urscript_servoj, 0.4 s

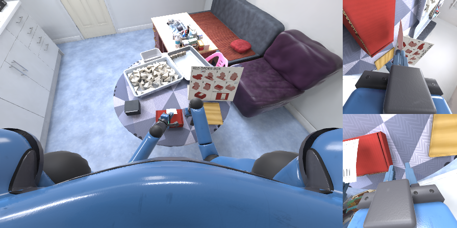R joints -12 3 105 -2 -99 8, 479 -138 140, 17 0 -98, 6 -100 1, 30. L joints -31 -15 111 -7 -38 112, 475 0 176, 77 -37 -52, 56 0 83, 0. Torso joints 740. Base. Head 0 62. Camera 93 -1 897, 47 0 -88, 0 -100 0
servoj([-0.2108, 0.0535, 1.8400, -0.0327, -1.7232, 0.1377]) # right
rq_move(174) # right
servoj([-0.5345, -0.2663, 1.9443, -0.1167, -0.6546, 1.9569]) # left
rq_move(254) # left
set_torso([0.740])
set_base([0.000, 0.000, 0.0000])
set_head([-0.0011, 1.0818])

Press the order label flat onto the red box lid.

servoj([-0.3126, 0.2654, 1.5624, -0.0247, -1.7638, 0.2413]) # right
servoj([-0.5500, -0.2707, 1.8178, -0.1915, -0.5014, 2.0262]) # left
set_base([0.000, 0.000, 0.0001])
